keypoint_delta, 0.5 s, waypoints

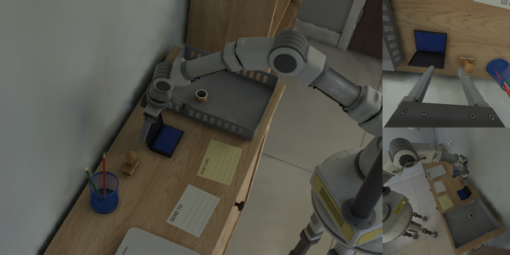R 0 1475 1172, -16 98 7, -37 0 -93, 62. Camera 2391, 7 78 62, 100 -9 0

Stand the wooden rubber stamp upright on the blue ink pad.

R452505436500500500500500500
